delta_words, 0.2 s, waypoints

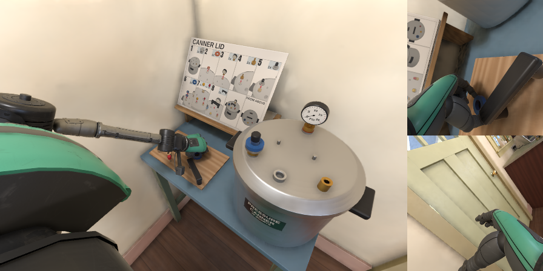R 549 324 -114, 41 16 90, 91 -6 -41, 96, tips 15 -12 123, 21 106 124, 4 106 125, -13 107 122, -28 104 102. L -69 581 505, -12 91 41, -96 0 -29, 22, tips 15 -20 124, 16 -71 125, 7 -44 71, -10 -40 63, -21 -40 57. Base. Head 38 38. Camera 606, -5 68 73, 100 7 0

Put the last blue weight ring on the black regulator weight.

L right 1 up 16 near 3 close 15t501485497i502513497m500500498r500500498l500500498 B500500500
